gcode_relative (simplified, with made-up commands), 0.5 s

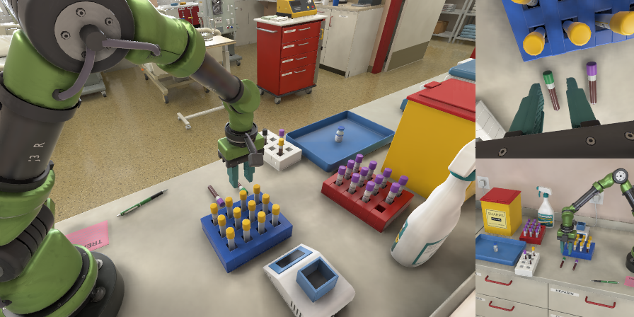R 401 72 64, -2 7 -100, -100 2 2, 32. Camera 184 -331 477, 37 70 -61, 86 -50 -5

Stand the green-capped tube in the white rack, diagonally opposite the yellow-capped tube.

G91 G1 X9.8 Y-0.9 Z-15.8 A10.8 B-0.9 C0.9 S32.0
